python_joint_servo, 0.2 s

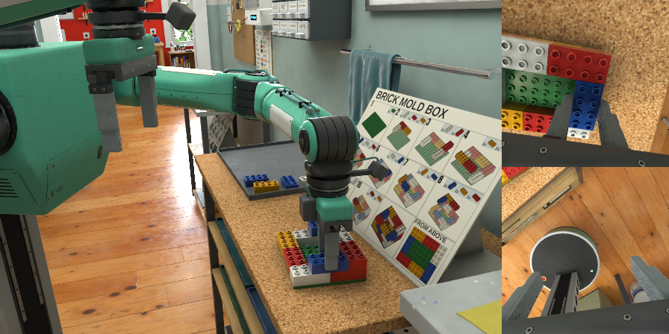R joints 127 58 -93 128 -57 100 -108, 382 -241 306, 0 0 -100, 0 -100 0, 110. L joints 84 -1 -88 64 84 -89 83, 642 -113 48, 0 -1 -100, 29 -96 1, 30. Torso joints 545. Base. Camera 649 -786 451, -18 92 -33, 98 18 -5
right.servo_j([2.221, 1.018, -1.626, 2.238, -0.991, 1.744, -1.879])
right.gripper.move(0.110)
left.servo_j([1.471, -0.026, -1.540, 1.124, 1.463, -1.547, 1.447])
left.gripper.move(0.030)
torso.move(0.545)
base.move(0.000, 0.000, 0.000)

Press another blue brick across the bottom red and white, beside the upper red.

right.servo_j([2.221, 1.018, -1.626, 2.239, -0.991, 1.744, -1.879])
left.servo_j([1.471, -0.025, -1.540, 1.123, 1.463, -1.548, 1.446])
left.gripper.move(0.000)
